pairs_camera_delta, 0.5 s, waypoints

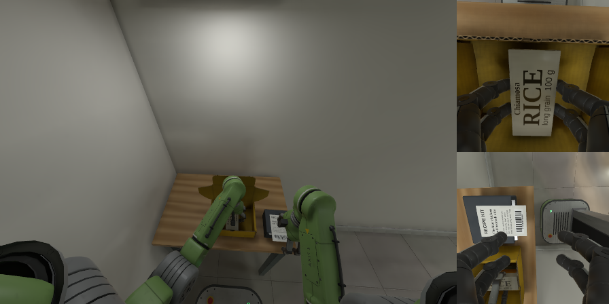R 216 313 563, -1 72 70, -6 69 -72, 66, tips 18 -41 146, 18 41 146, -18 41 146, -18 -40 146. L 20 317 748, 0 72 70, -100 -3 3, 52, tips 18 34 147, 18 -34 146, -18 -34 146, -18 34 146. Base. Camera 1665, 0 -72 -70

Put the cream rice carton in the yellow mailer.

R: position x=+0 y=+0 z=+0 grip=+1 thumb thumb_x=+0 thumb_y=+0 thumb_z=+0 ring ring_x=+0 ring_y=+0 ring_z=+0 | L: position x=-1 y=+1 z=+0 grip=+8 thumb thumb_x=+0 thumb_y=+3 thumb_z=+0 index index_x=+0 index_y=-4 index_z=+0 middle middle_x=+0 middle_y=-4 middle_z=+0 ring ring_x=+0 ring_y=+4 ring_z=+0
